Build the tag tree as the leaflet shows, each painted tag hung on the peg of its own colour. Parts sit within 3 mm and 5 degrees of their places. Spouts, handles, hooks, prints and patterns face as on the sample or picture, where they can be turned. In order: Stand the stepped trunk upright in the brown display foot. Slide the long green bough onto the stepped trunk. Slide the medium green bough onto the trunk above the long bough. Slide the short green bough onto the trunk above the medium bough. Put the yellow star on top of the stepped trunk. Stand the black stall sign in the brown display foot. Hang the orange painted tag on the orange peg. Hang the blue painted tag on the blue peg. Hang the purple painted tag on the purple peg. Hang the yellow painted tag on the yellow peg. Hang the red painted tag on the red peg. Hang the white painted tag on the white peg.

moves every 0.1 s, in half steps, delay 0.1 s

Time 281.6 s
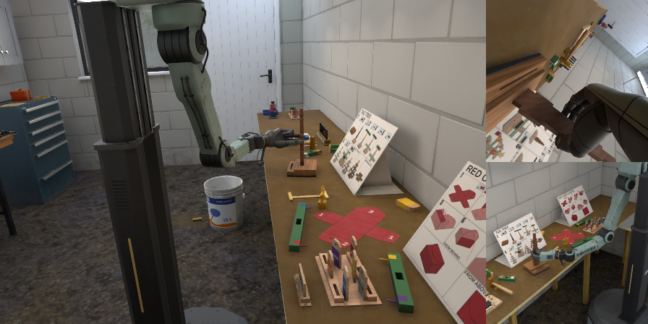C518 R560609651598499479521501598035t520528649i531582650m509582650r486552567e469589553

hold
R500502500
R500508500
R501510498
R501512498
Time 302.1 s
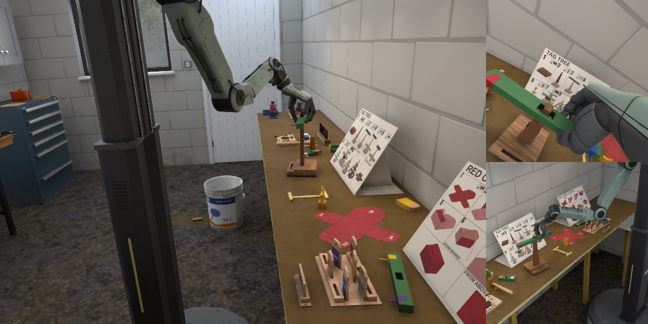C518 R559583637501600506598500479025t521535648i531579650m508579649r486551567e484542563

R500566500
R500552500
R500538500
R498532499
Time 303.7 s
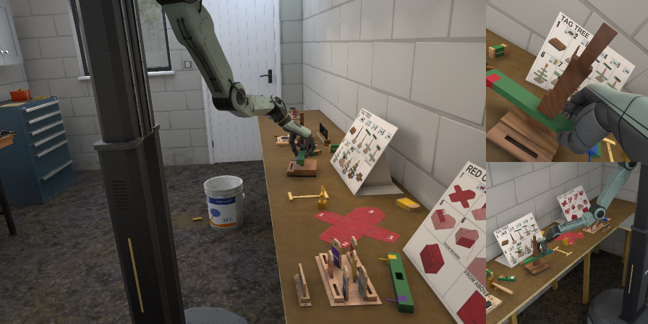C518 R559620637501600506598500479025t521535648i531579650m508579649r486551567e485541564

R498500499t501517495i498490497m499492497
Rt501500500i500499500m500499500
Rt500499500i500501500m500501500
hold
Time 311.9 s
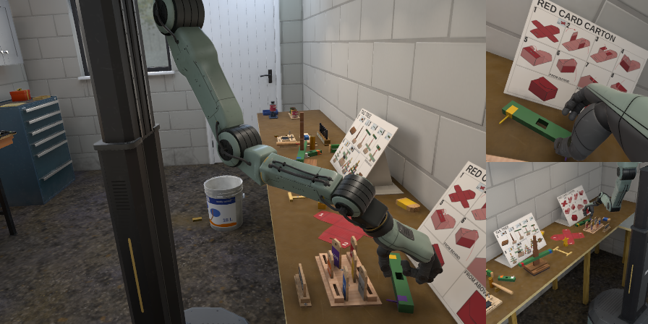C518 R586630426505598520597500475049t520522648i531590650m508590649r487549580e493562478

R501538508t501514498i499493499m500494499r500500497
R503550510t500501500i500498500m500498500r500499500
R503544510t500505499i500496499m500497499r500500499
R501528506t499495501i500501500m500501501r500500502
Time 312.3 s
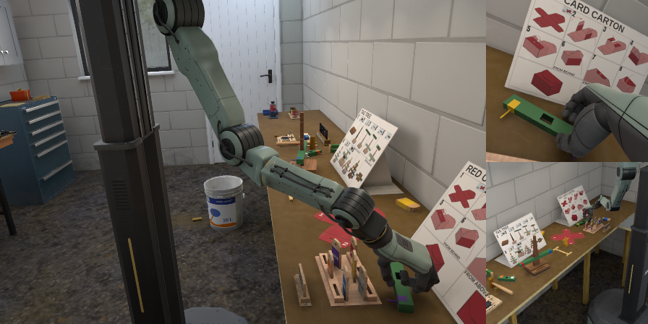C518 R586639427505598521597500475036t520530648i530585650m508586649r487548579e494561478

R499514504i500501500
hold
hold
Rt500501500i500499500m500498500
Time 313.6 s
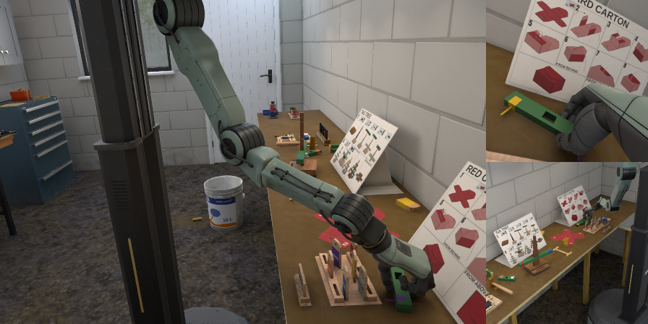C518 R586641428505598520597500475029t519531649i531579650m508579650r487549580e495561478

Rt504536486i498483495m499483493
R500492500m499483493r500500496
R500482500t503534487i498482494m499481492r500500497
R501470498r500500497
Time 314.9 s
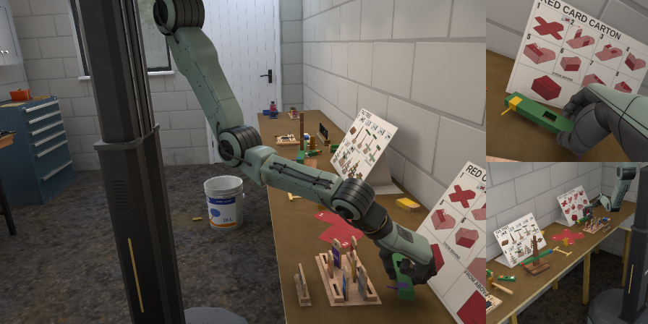C518 R586633428505598520597500475024t520535648i531578649m508578650r486551568e493562479

R498486520
R495474538
R493464559
R490454576501498498500
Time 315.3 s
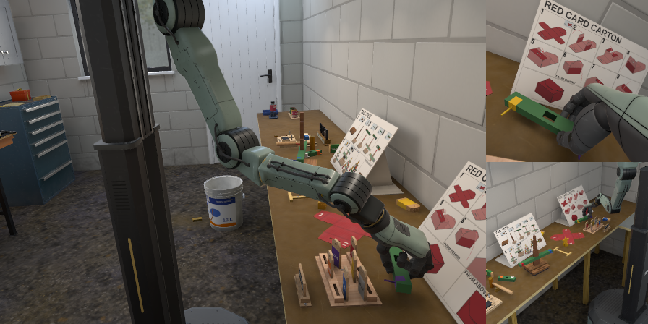C518 R586630432505598520597500475024t520535648i531578649m508578650r486552568e491565483

R490448591
R489446595
R491448596
R490450598
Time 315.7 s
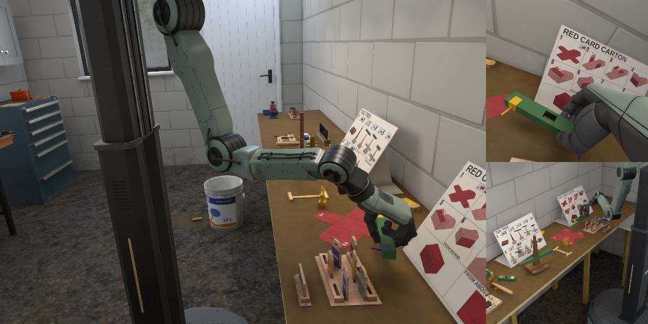C518 R583619451506598520597499476024t520534648i531578649m508578650r486552568e482571496

R490452598
R489452600504498501500
R489452600
R489454600
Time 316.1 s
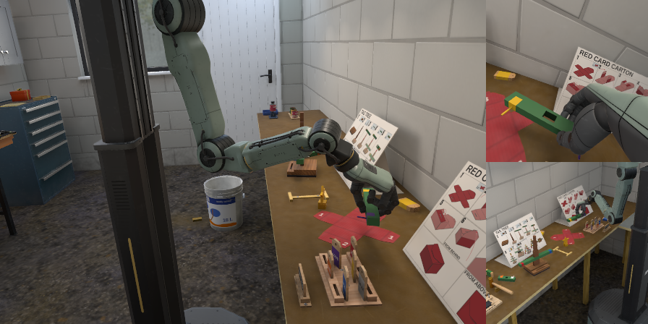C518 R581608473506598520597499476024t520534648i531578649m508578650r486552568e475574506

R489454600
R490454601503498500500
R490456601
R490458601
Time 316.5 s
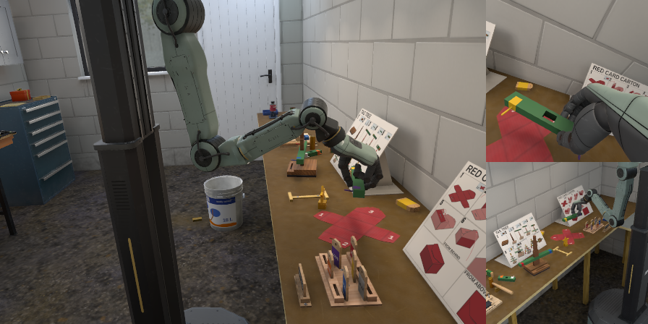C518 R578598495506598521597499476024t520534648i531578649m508578650r486552568e469576512

R487458601
R487458601
R489460602501498498500
R489462602
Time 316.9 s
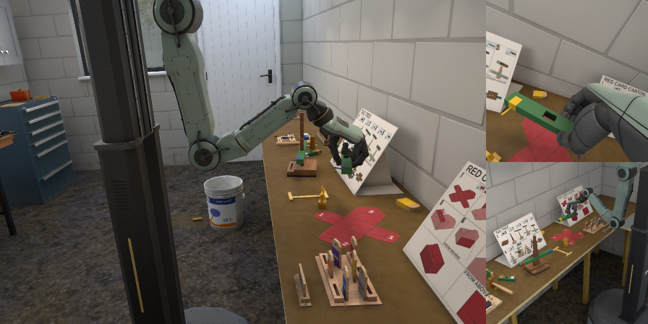C518 R575588517506598521597499476024t520534648i531578649m508578650r486552568e466576516

R489462602502498501500
R489462602
R489464602503498500500
R488466604
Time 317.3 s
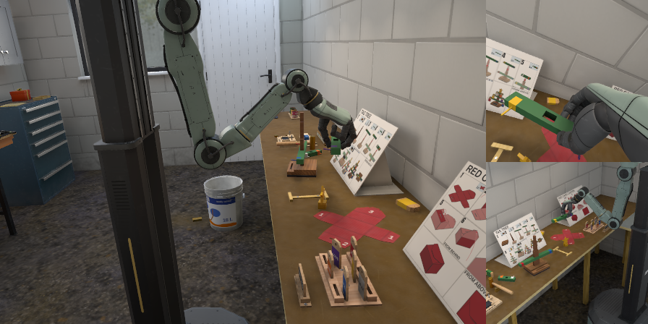C518 R572580539507598521597498477024t520534648i531578649m508578650r486552568e469576519

R490466605
R490468605502498501500
R490470605
R488470604
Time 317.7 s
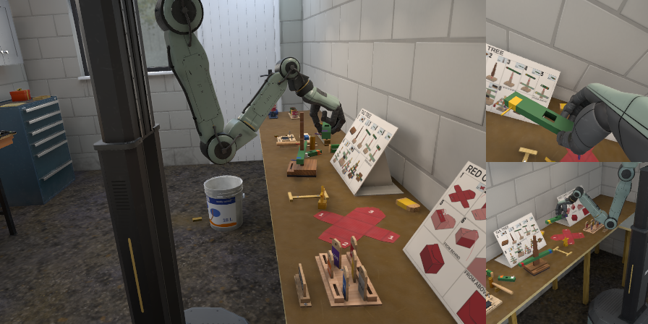C518 R570573563507597521597498478024t520534648i531578649m508578650r486552568e476574526

R487472606503498500500
R487474606
R488476607
R488480607
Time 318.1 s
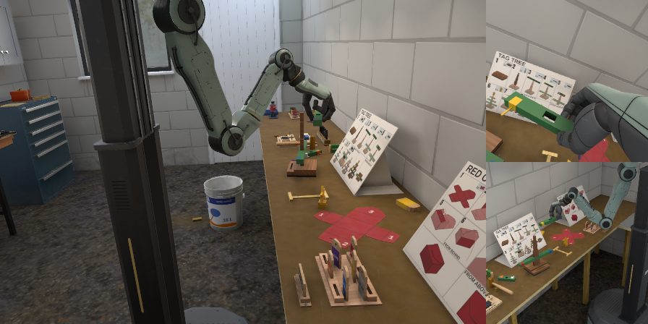C518 R567567586507597522598498478024t520534648i531578649m508578650r486552568e482571537

R487484608
R487488608503498500500
R487492608
R487496606501498498500
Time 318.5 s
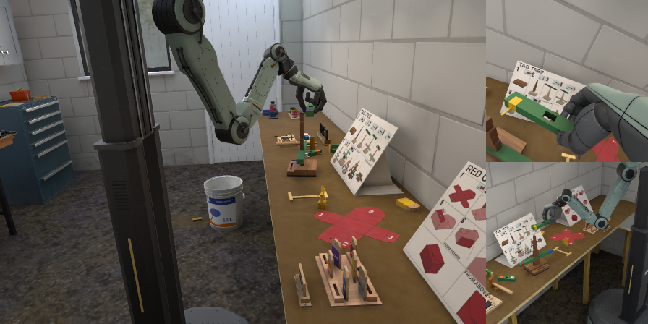C518 R564563610507597522598498479024t520534648i531578649m508578650r486552568e486566551

R488502604
R490512591
R491518572503498500500
R495518545
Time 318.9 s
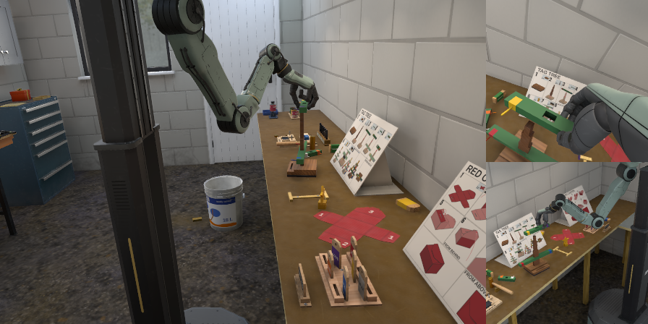C518 R561564633507597522598497479024t520534648i531578649m508578650r486552568e487560563

R498514523i497482494m499482493
R499508509
hold
hold
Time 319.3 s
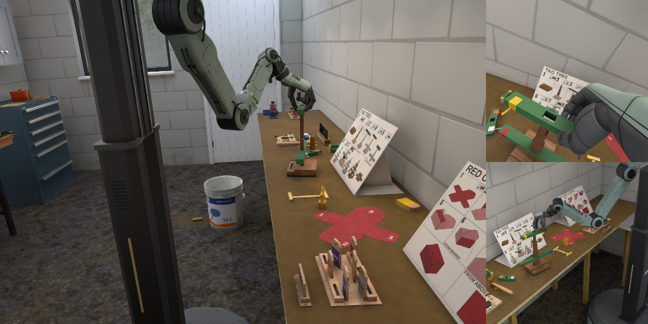C518 R560568640507597523598497480024t520534648i530578649m508578650r486552568e487559566

hold
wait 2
R500498497
hold
R501500498
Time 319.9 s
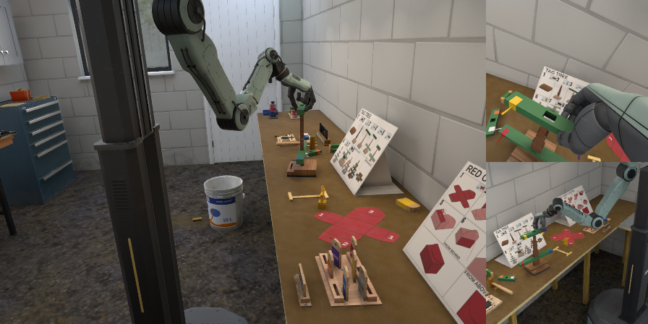C518 R560567640507597523598497480024t520534648i530578649m508578650r486552568e487559566

hold
hold
R499504502
R499512502498500499500
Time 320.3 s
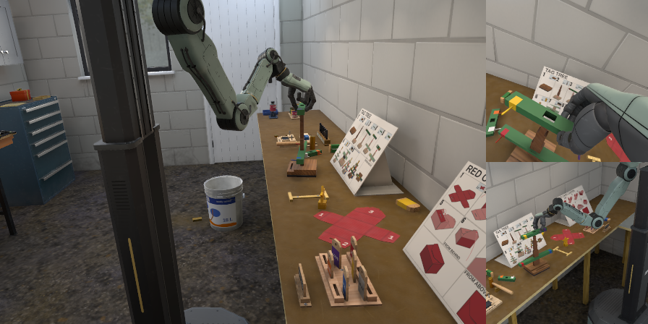C518 R560568639507597523598497480024t520534648i530578649m508578650r486552568e487559566

R499516502
R500518500
R498526499
R498534499
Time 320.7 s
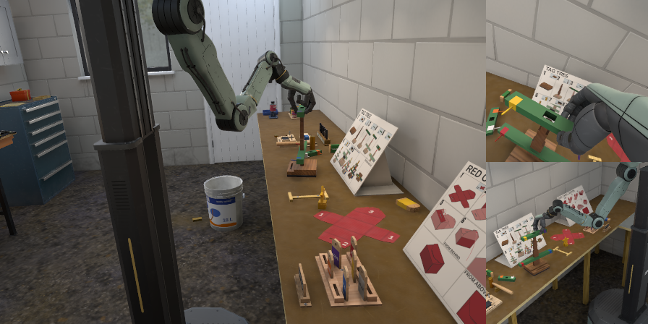C518 R560571640508597522598497480024t520534648i530578649m508578650r486552568e486560565

R500536500
R500536500
R500534500
R500530500500500500500
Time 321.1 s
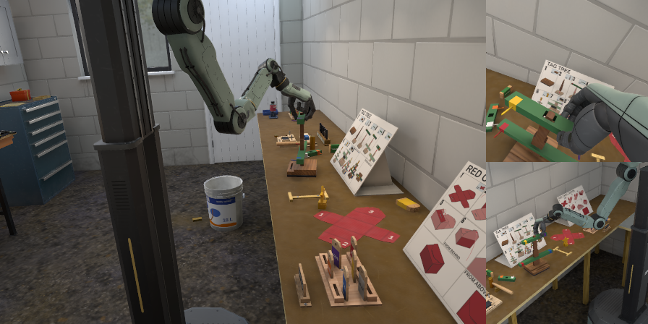C518 R560579640507597522598497480024t520534648i530578649m508578650r486552568e484562562

R501538498
R501550498
R498558499
R500558500
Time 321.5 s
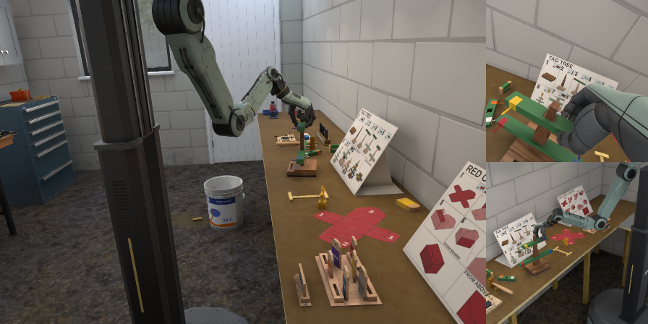C518 R560588640507597522598497480024t520534648i530578649m508578650r486552568e483563560

R500546500
R498534499
R498522499
R500512500
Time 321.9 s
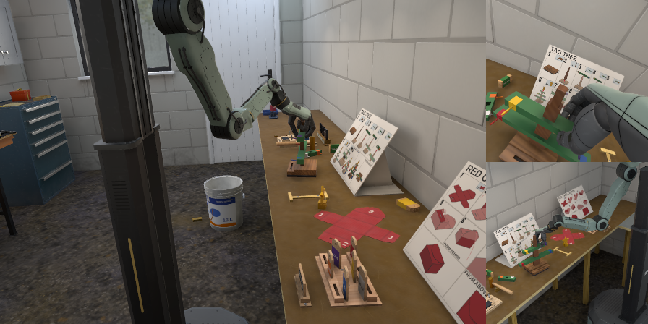C518 R560599640507597522598497480024t520534648i530578649m508578650r486552568e481565558

R500504500
hold
hold
Rt502526491i499486496m499486495
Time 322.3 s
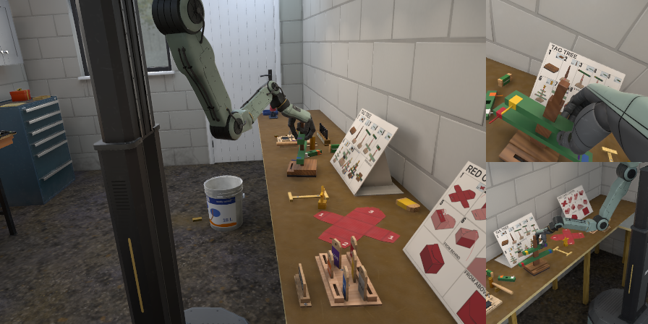C518 R560600640508597522598497480024t520534648i530578649m508578650r486552568e481565557

Rt500509498i500495499m500495499
Rt500499500i500501500m500501500
hold
Ri499501500
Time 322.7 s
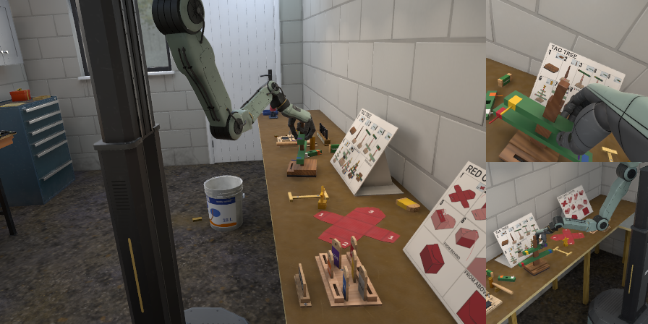C518 R560600640508597522598497480027t519533649i531579650m509578651r486552568e481565557

Rt500500499i500501500m500501500
Rt500498500i500503500m500503500
Rt500493500i500508500m500508500r500499503
Rt500491500i500509500m500509499r500498507
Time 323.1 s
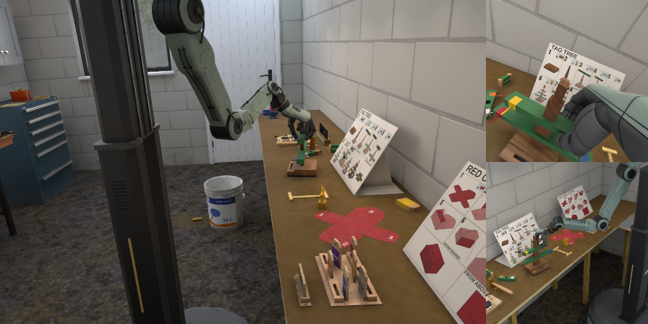C518 R560600640507597522598497480032t519531648i530582650m509581650r486552568e481565557

Rt500494500i500506500m500506499r500497508
Ri500501500r500498508
hold
Rr500500503
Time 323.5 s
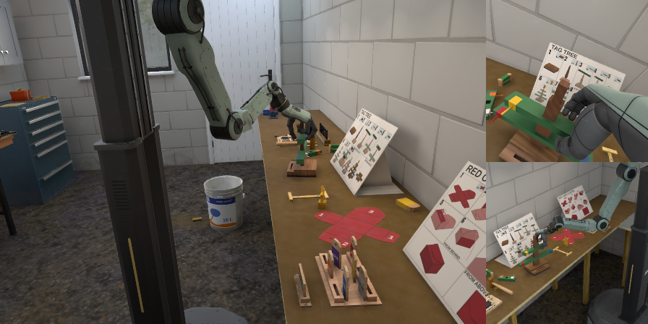C518 R560600640507597522598497480046t519524648i530589650m509589649r487548577e481565557

R500492497m500499500
R499480494r500500501
R497462490
R492446490501500498500
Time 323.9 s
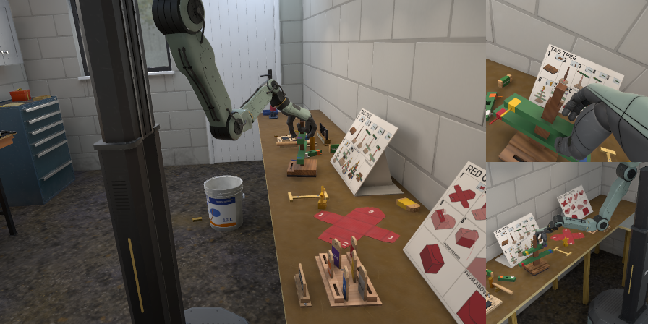C518 R560597639507597522598497480045t519524648i530588650m509588649r487548579e481565557

R477432491508496496500
R459424496515492493500
R443424501519490491500
R433428509522490489500
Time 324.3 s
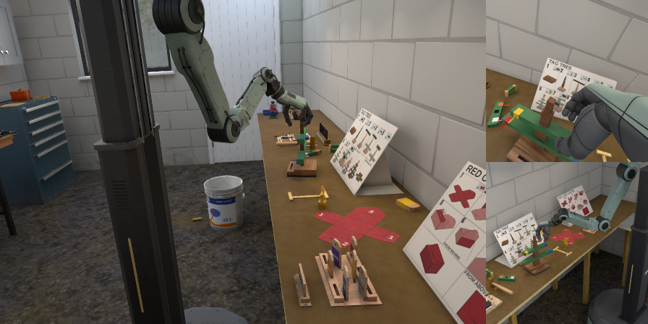C518 R554582638511595530598494484045t519524648i530588650m509588649r487548580e479567555

R426436514522490489500
R422442516523488492500
R423446519522490493500
R426448519521490495500
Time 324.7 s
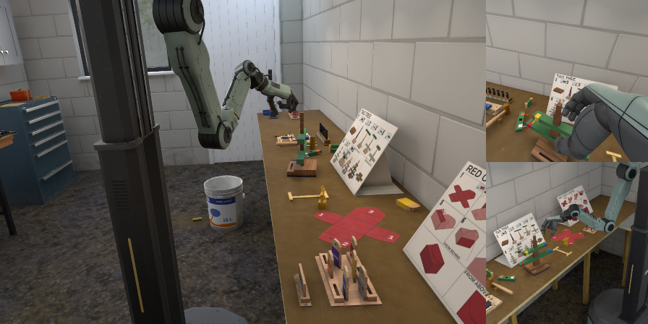C518 R538567641515587547599489490045t519524648i530588650m509588649r487548580e471570549

R437452517518492495500
R452460513512494496500
R467474509508496499500
R480484503504496501500
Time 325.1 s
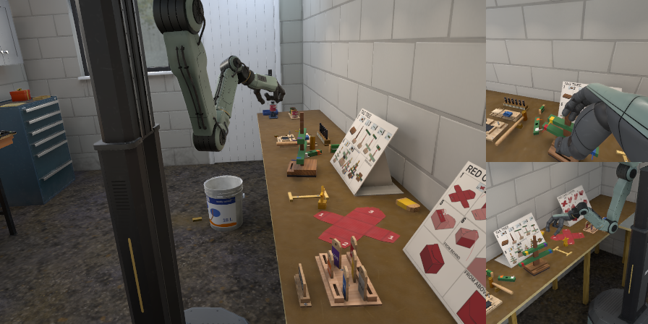C518 R525557645515581557599486493045t519524648i530588650m509588649r487548580e466572547

R492492501
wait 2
R500500500
hold
R499500502
hold
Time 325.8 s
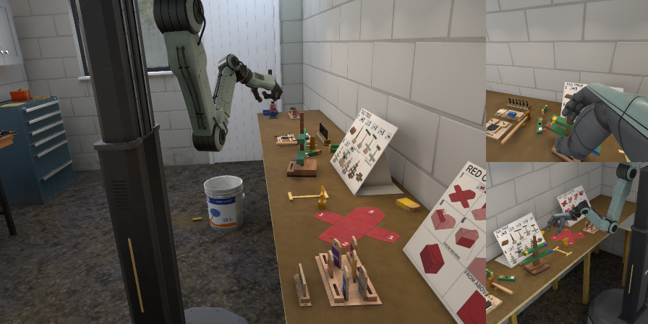C518 R523556645514580558599487495045t519524648i530588650m509588649r487548580e466572547

hold
hold
B500500499
B500500495
B500500490
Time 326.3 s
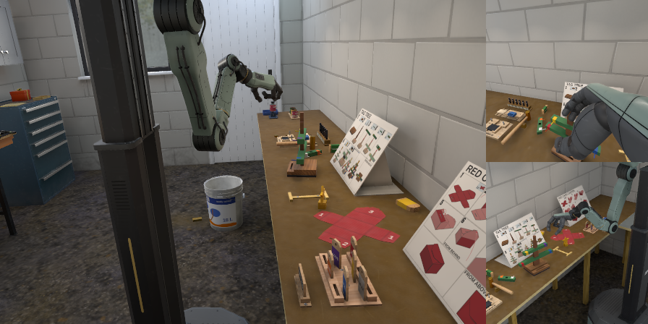C518 R523556645514580558599487494045t519524648i530588650m509588649r487548580e466572547

B500500485
B500500480
R501500498 B500500475
B500500470
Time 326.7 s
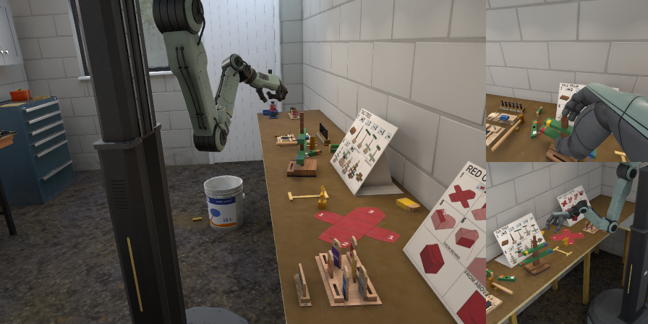C518 R530556641517580557599487489045t519524648i530588650m509588649r487548580e467572546

B500500466
B500500462
R501500498 B500500457
B500500453
